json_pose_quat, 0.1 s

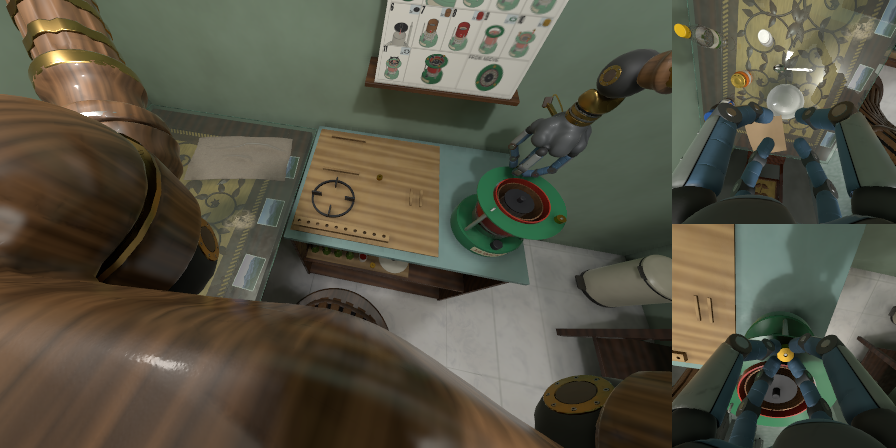R 731 -344 994, 0 0 -100, -42 -91 0, 23, tips 0 -20 178, 22 1 179, -1 23 180, -20 0 179. L -7 732 1211, 0 0 -100, 93 -37 0, 50, tips 0 35 179, 35 0 178, 0 -34 179, -35 0 179. Base. Camera 93 25 1555, 39 16 -91, 37 -93 0
{"right": {"position": [0.731, -0.344, 0.994], "rotation": [0.002, -0.977, 0.214, 0.002], "gripper": 0.023, "thumb": [0.000, -0.020, 0.178], "index": [0.022, 0.001, 0.179], "middle": [-0.001, 0.023, 0.180], "ring": [-0.020, 0.000, 0.179]}, "left": {"position": [-0.007, 0.732, 1.211], "rotation": [0.003, -0.829, -0.560, 0.000], "gripper": 0.050, "thumb": [0.000, 0.035, 0.179], "index": [0.035, 0.000, 0.178], "middle": [0.000, -0.034, 0.179], "ring": [-0.035, 0.000, 0.179]}, "base": [0.000, 0.000, 0.000]}

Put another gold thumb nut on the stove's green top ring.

{"right": {"position": [0.731, -0.346, 0.997], "rotation": [0.007, -1.000, -0.020, 0.002], "gripper": 0.024, "thumb": [0.000, -0.022, 0.178], "index": [0.023, 0.000, 0.178], "middle": [0.000, 0.023, 0.179], "ring": [-0.022, 0.000, 0.179]}, "left": {"position": [-0.008, 0.731, 1.211], "rotation": [0.003, -0.829, -0.560, -0.001], "index": [0.035, 0.000, 0.179], "middle": [0.000, -0.035, 0.179], "ring": [-0.034, 0.001, 0.179]}}
